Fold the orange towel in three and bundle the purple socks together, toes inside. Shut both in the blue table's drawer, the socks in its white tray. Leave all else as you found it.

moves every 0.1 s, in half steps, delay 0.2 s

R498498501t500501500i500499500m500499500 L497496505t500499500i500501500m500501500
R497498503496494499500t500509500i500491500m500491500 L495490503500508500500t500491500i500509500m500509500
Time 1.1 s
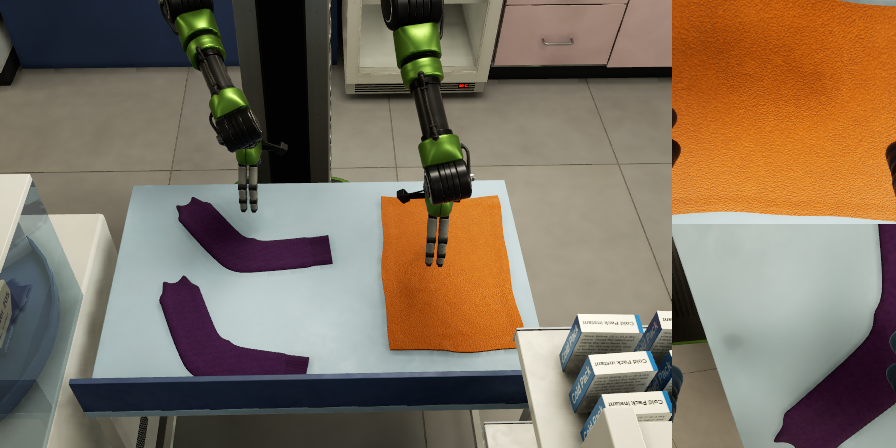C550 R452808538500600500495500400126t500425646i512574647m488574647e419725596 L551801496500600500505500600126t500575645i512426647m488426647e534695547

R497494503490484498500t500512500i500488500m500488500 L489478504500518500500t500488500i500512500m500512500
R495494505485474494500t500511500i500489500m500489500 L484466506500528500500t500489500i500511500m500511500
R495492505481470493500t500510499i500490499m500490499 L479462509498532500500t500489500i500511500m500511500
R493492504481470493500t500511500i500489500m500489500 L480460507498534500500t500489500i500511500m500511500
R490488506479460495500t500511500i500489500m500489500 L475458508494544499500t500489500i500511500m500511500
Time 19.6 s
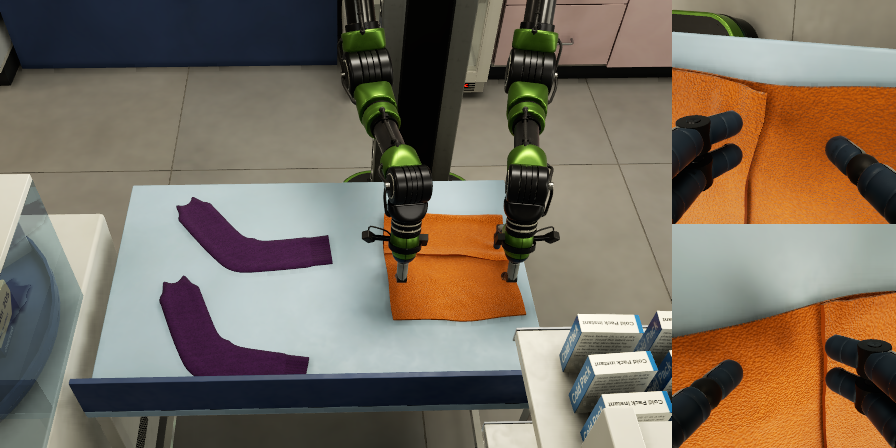C550 R534816483499598522501478598052t500465645i512534646m488534647e517757573 L590816483500597522500522403052t500535645i512466647m488466647e606757574

R512522399465496498500 L510524405465498498500
R512528403469496499500 L511528409469498499500
R507522433477496499500 L506520437479498500500
L503510470487498500500
hold
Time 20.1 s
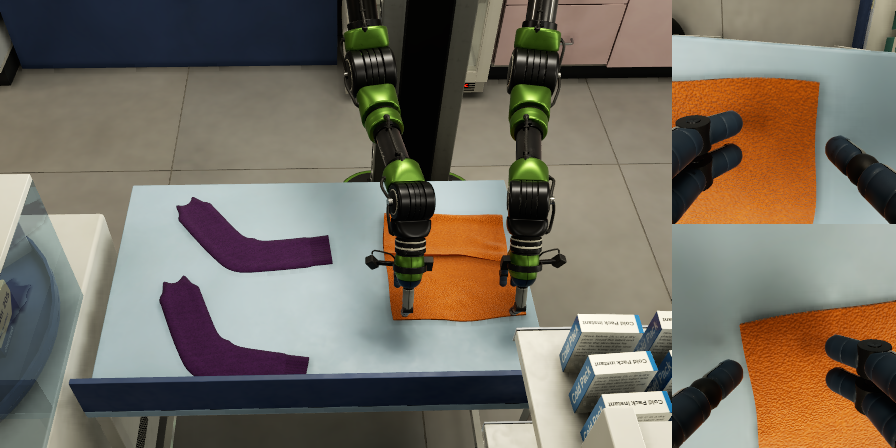C550 R536820464499600502498498600052t500465645i512534646m488534647e518750564 L591820465500600502501502400052t500535645i512466647m488466647e605752567

hold
hold
hold
hold
R502514501t500504500i500496500m500496500 L505514506501498498500t500496500i500504500m500504500
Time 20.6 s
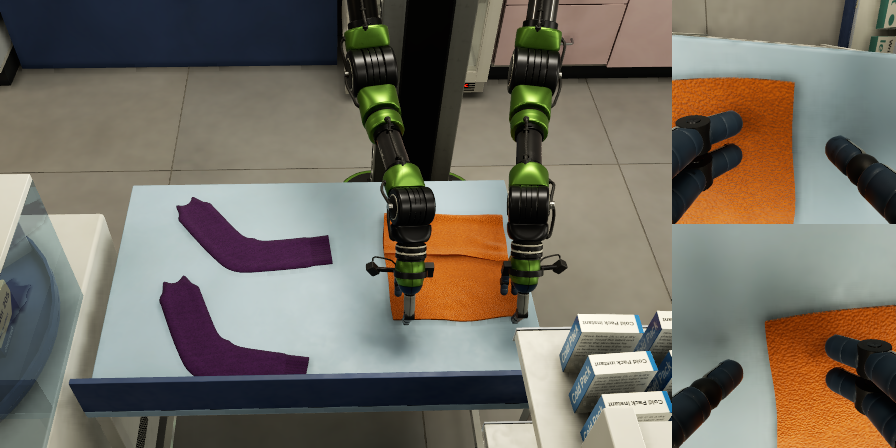C550 R536821463500600500498500600052t500465645i512534646m488534647e518750564 L591821464500600500501500400052t500535645i512466647m488466647e605752567

R502526501501498498500t500505500i500495500m500495500 L507526511501496498500t500495500i500505500m500505500
R501532502t500505500i500495500m500495500 L509532513t500495500i500505500m500505500
R499528502t500505500i500495500m500495500 L505528510500498500500t500495500i500505500m500505500
R499518502t500505500i500495500m500495500 L502520507t500495500i500505500m500505500
R499510502t500505500i500495500m500495500 L501512504t500495500i500505500m500505500
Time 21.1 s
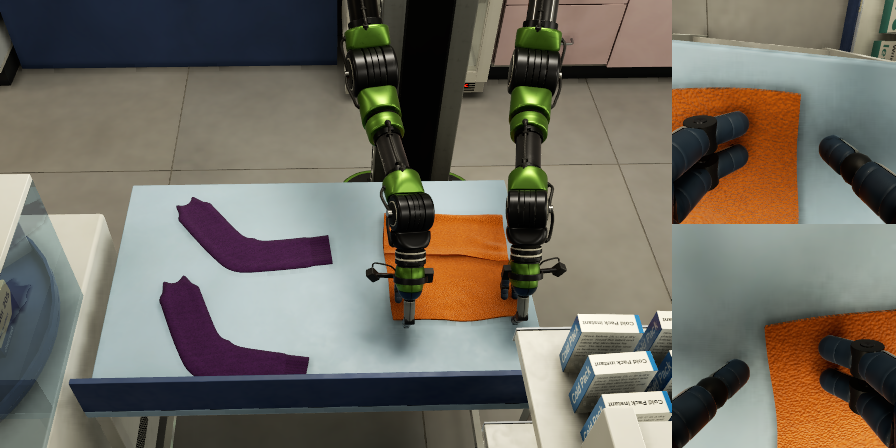C550 R536826462500600500497500600040t500471645i512528646m488529647e519748562 L593826465500600500503500400040t500529646i512472647m488472647e605752567

Rt500505500i500495500m500495500 Lt500495500i500505500m500505500
Rt500505500i500495500m500495500 Lt500495500i500505500m500505500
Rt500505500i500495500m500495500 Lt500495500i500505500m500505500
R499508502t500505500m500495500 Lt500495500m500505500
Rt500505500i500496500m500495500 Lt500495500i500504500
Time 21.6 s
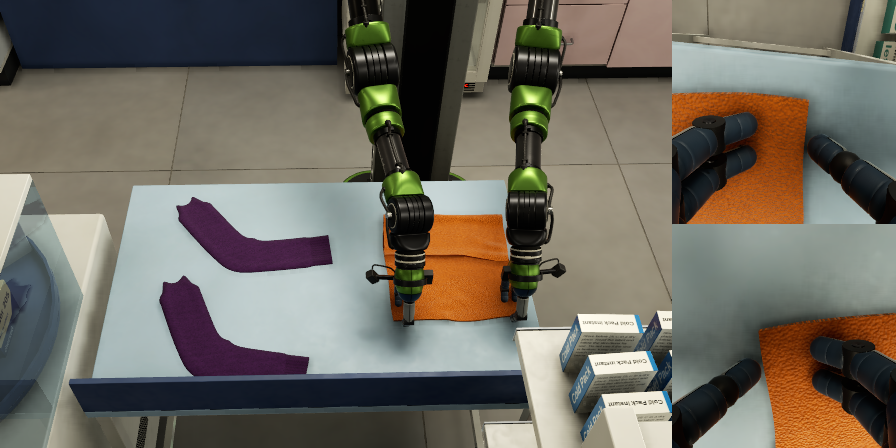C550 R536826462500600500497500600027t500479645i512523646m488523647e519746561 L593826466500600500503500400027t500521646i512477646m488477646e605751566

Rt500505500i500496500m500495500 Lt500495500i500504500m500504500
Rt500505500i500496500m500495500 Lt500495500i500504500m500504500
Rt500505500i500496500m500495500 Lt500495500i500504501
Rt500505500i500496501 Lt500495500i500504501m500504501
Rt500505500m500496500 Lt500495500i500504501
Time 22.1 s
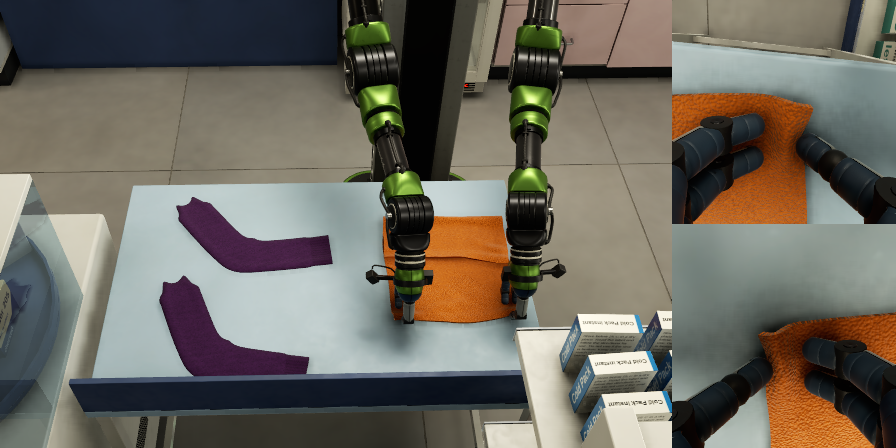C550 R536826463500600500497500600016t500486645i512519646m488519646e519746561 L593826466500600500503500400017t500515646i512480646m488481646e605751566

Rt500505500i500496501m500496501 Lt500495500i500505500m500504500
Rt500505500i500496500m500496500 Lt500495500i500505500m500505500
Rt500505500i500495500m500495500 Lt500495500i500505500m500505500
Rt500505500i500495500m500495500 Lt500495500i500505500m500504500
Rt500506500m500495500 Lt500494500i500505500m500505500
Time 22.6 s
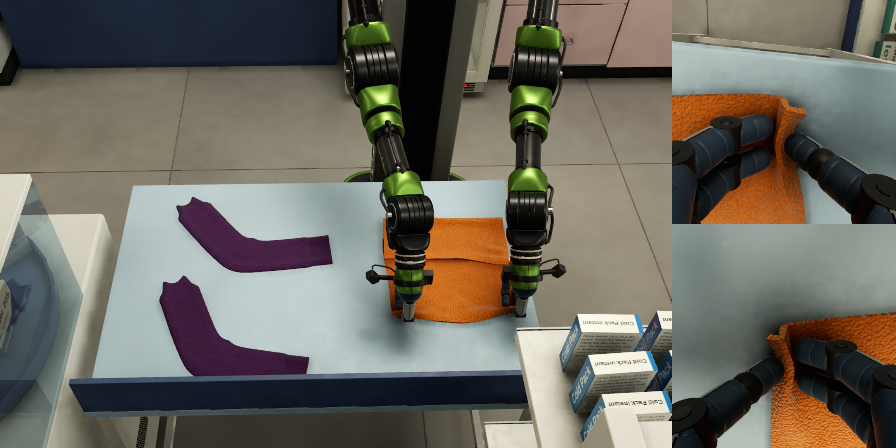C550 R536826462500600500497500600005t500493646i512514646m488514646e519746561 L593826466500600500503500400005t500508646i512486646m488486646e605751566

Ri500495500m500495500 Li500505500
Rt500502499i500501500m500495500 Lt500498499i500501500m500505500
Rt500509496i500495498m500495498 Lt500491496i500505498m500505498
Rt500519490i500487495m500487494 Lt500481490i500513495m500513495
Rt500527483i500480491m500480490 Lt500473483i500520491m500520491
Rt500528481i500478490m500478489 Lt500472482i500522490m500521490
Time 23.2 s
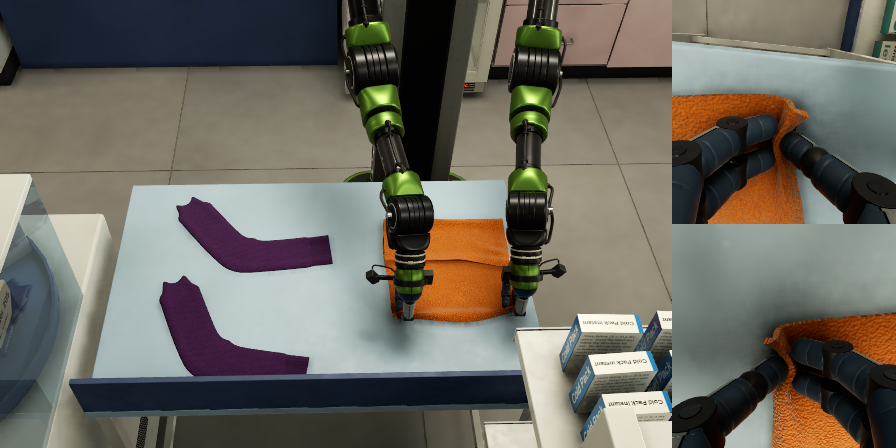C550 R536826462501600500497500600000t500496646i512513646m488512647e519746561 L593826465500600500503500400000t500504646i512488646m488488647e605751566

Rm500478490
R498504506t500527482 L503504505
R499484510496500501500m500479491 L501484511496500499500
R501458519492500500500i500480491 L499460518492500500500
R500428535484498499500 L497432532484500499500
R498408554477500499500 L495414551477500499500
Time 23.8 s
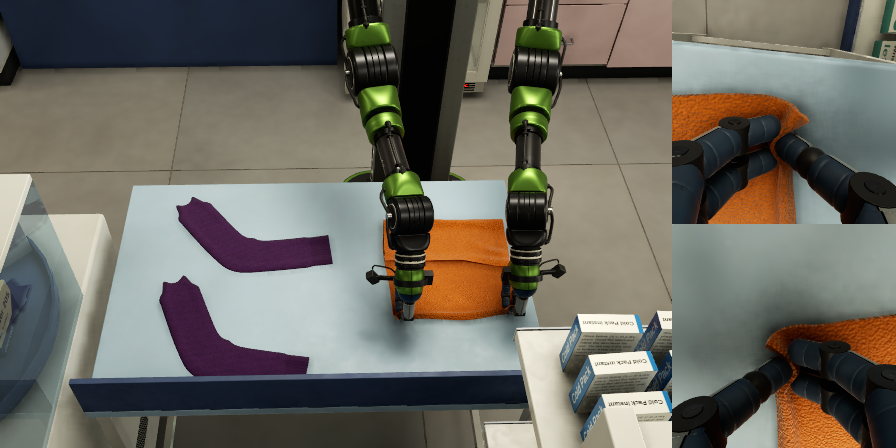C550 R536826463501600499497501600000t500497645i512511645m488511646e518750565 L593826466500600499503499400000t500503645i512489646m488489646e606754570

R496410576475500499500 L494414569475500499500
R496420591475500499500 L494424584475500499500
R495438601475500499500 L495440594476500497500
R494454609477500499500 L496456603478500497500
R492470617477500499500 L494472609478500497500
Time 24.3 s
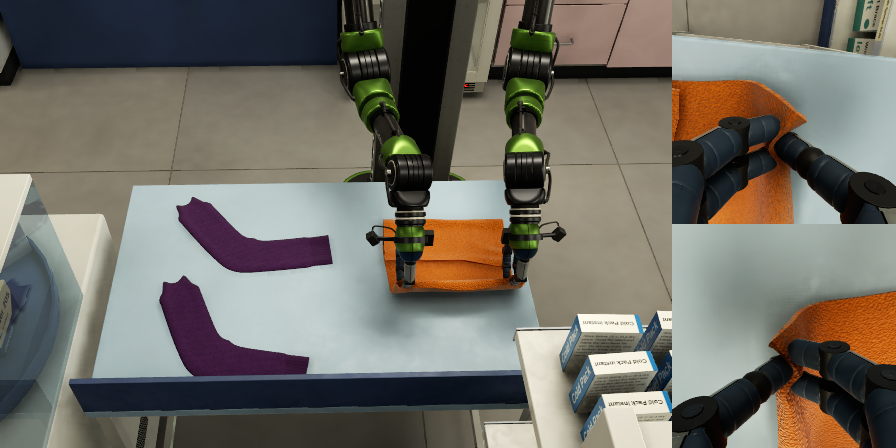C550 R536808475501598482497518598000t500497645i512511645m488510646e515766589 L592809478501598482503482402000t500503645i512489646m488489646e608767592

R492482623479500500500 L493484615477500499500
R492496625477500499500 L492498617477500499500
R492510623478500498500 L495510615477500499500
R494526617478500498500 L494524609478500498500
R494540611477500499500 L496536603478500498500
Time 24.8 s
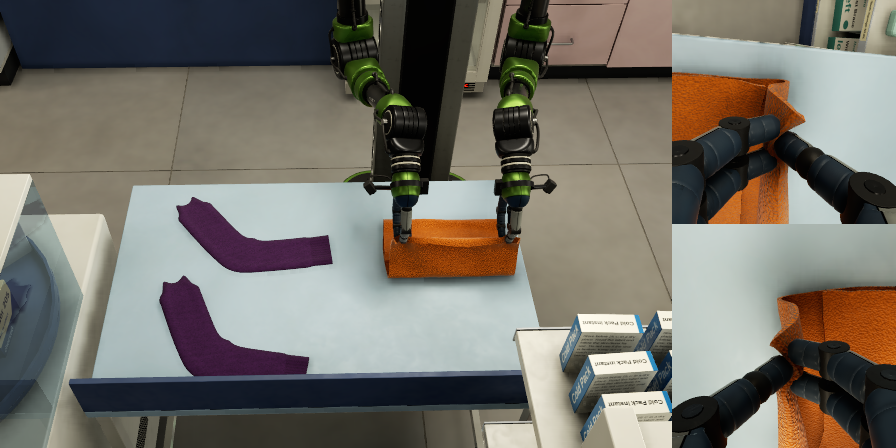C550 R535803500501594466497534594000t500497645i512511645m488510646e508775619 L591805500501594466503466406000t500503645i512489646m488490646e613775621

R494552596477500499500 L494548590478500498500
R494562582477500499500 L496558576477500499500
R496570561477500499500 L497564558475500499500
R499572546477500499500 L499566544477500499500
R500554529484498499500 L498550529484502499500
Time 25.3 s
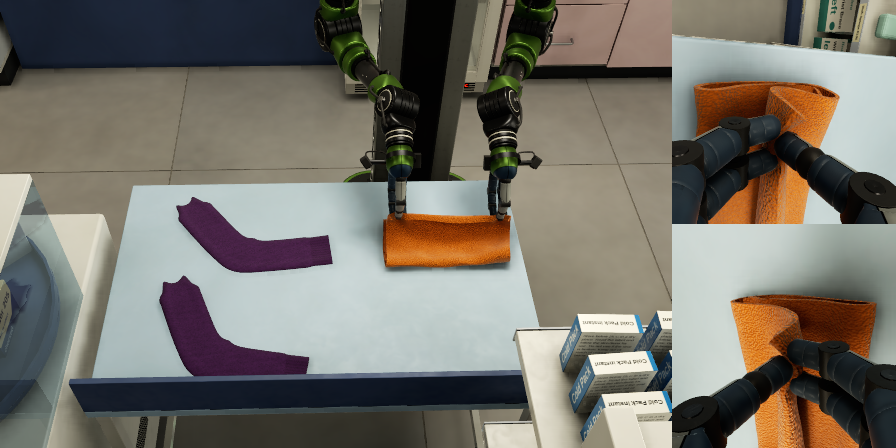C550 R534813520502587450498550587000t500497645i512510645m488510646e498773644 L590813520502587450503450413000t500503645i512490646m488490646e622774644

L498528514
hold
R499502502
hold
hold
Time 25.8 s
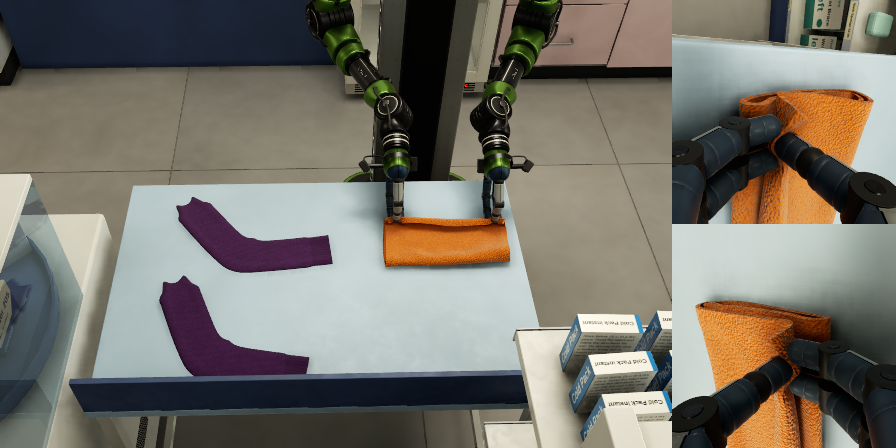C550 R534821525502582443497557582000t500497645i512510645m488510646e495772648 L590821524502582443503443418000t500503645i512490646m488490646e625773648

hold
hold
R499498502 L501498502
hold
L501498502
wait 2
R500494506t500523485i500483493m500483492 L501494504t500478485i500517492m500517492
R500490508t500504495i500498498m500498498 L500490508t500496494i500503497m500503497
R499488516t500479500i500516501m500516501 L499486516502500501500t500521500i500484501m500484501
R498486522502500499500t500469500i500523501m500524501 L499486523504500501500t500531501i500476501m500476501
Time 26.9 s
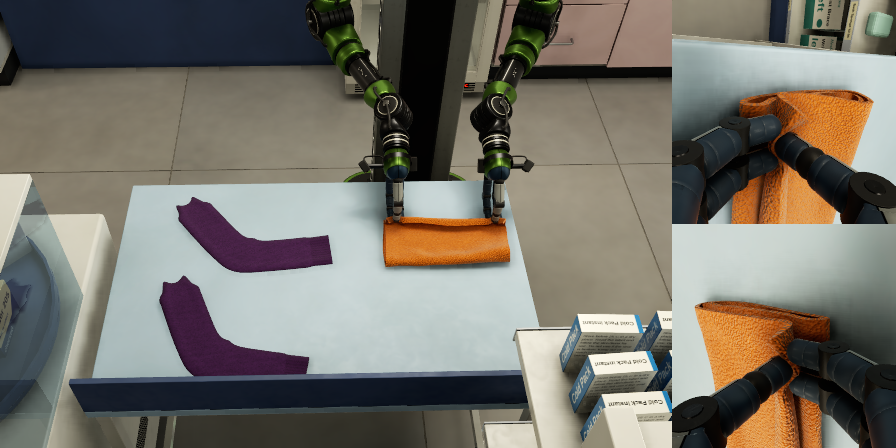C550 R534821525502582443497557582000t500496645i512510645m488510646e495772648 L590820524502582443503443418000t500504645i512490645m488490645e625772648

R498486535508500500500t500469501i500523502m500524501 L498486535508500500500t500530501i500475501m500476501
R499484546515500500500t500483500i500513500m500513500 L496484547515500500500t500517500i500487500m500487500
R497480551520500502500t500495500i500505500 L497480551521500500500t500506500
R498474549527502502500 L498474548527498502500
R498464535532504499500 L502464534532496503500
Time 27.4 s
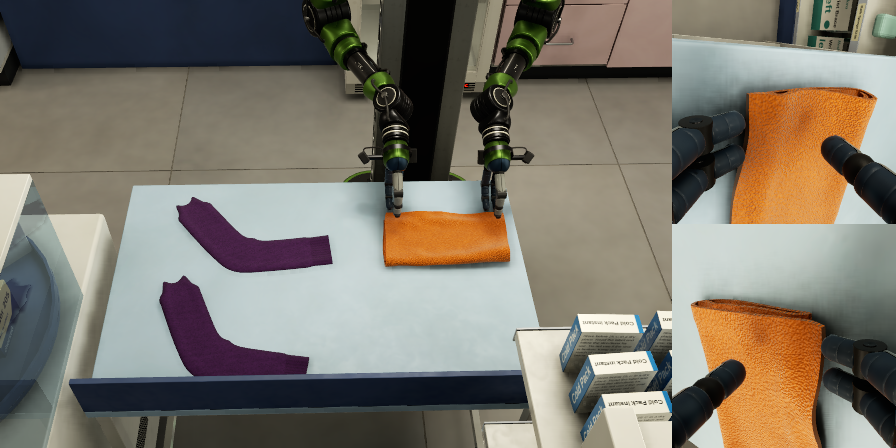C550 R534818532502585447497553585052t500464645i512534647m488534647e492771652 L590818531502585448503448415052t500535645i512466646m488466646e628771652

R500458521534510498500 L509458519534492506500
R500460506534524491500 L522460502533484510500
R499466496531540488500 L536466490528472511500m500501500
R497474489525556485500 L551474482523462513500
R496478486522566484500 L561480477519454512500
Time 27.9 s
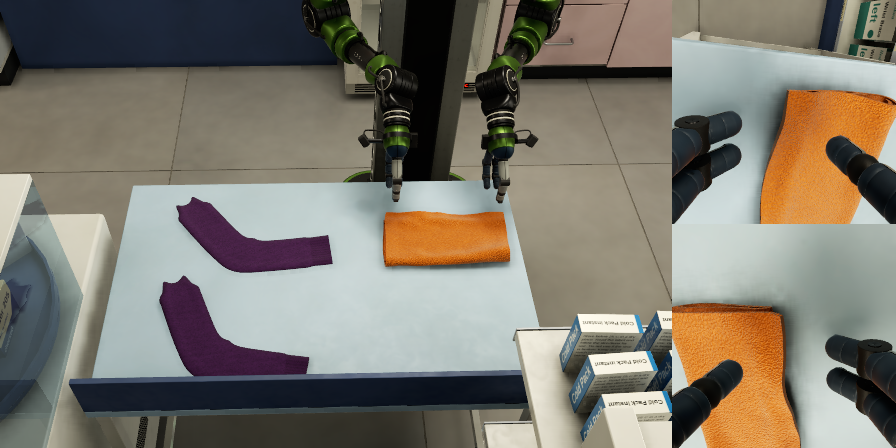C550 R534811538501595468507532594052t500465646i512534647m488535647e495772647 L592811536501595468511468406053t500536646i512465646m488465646e624773648

R496482484519572485500 L568482475517450512500
R496484484519572487500 L569482473518448510500
R497484482520574489500 L569482473518448510500
R497484482519574491500 L567484472519448508500
R497482482519574493500 L568484475517448507500
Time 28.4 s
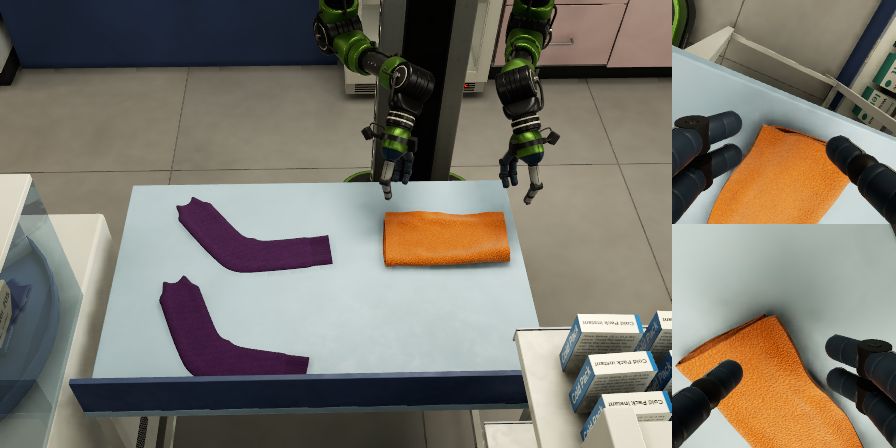C550 R533807535501598482554514583052t500465646i512534647m488535647e503775631 L606807531501599483545484412052t500536646i512466646m488466646e617775636

R496484484518574495500 L568484475517448505500
R496482484516574496500 L568484475518448503500
R496484486513568498500 L564484475516450501500
R497488489508546500500 L545488482513464500500
hold
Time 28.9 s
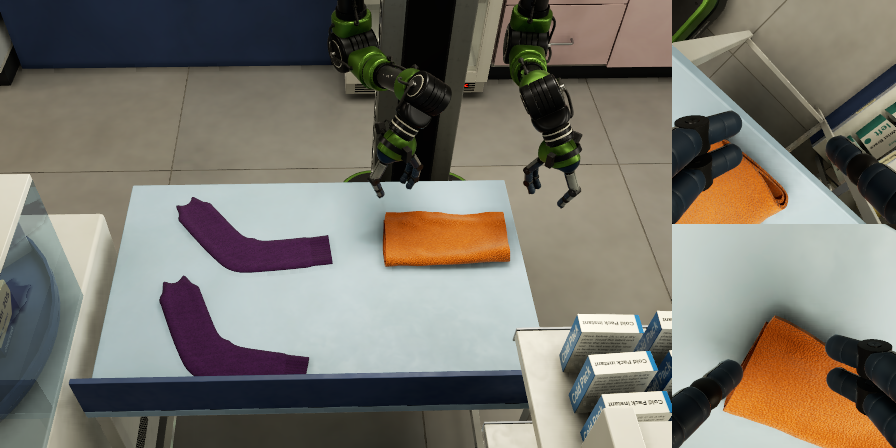C550 R532804531500600495590502543052t500465646i512534647m488535647e512774614 L620804525500600496575498434052t500536646i512466646m488466646e615775619

R498496501502508501500
R499498504
hold
hold
hold
